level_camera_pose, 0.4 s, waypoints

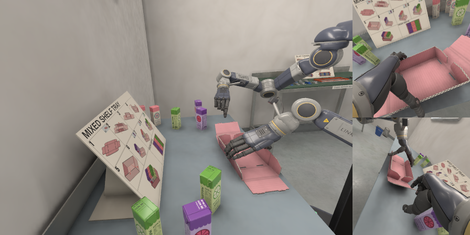R 229 318 801, -8 96 -27, -25 -28 -93, 38, tips 15 10 125, 15 83 126, 6 44 74, -9 40 66, -21 39 59. L 244 373 542, -6 94 34, 99 3 10, 96, tips 14 36 106, 21 -130 107, 4 -130 108, -12 -131 105, -31 -124 84. Base. Camera 1293, -3 37 93, 100 7 0
R557579450492596473475472407038t500500500i500500500m500500500r500500500l500500500 L561593385494594534599503510096t500500500i500500500m500500500r500500500l500500500 B500500500

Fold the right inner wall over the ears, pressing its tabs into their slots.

R555595450501596473503473404026t500505500i500494500 L561594385493594534599504510096t495498501r500500499l500499499
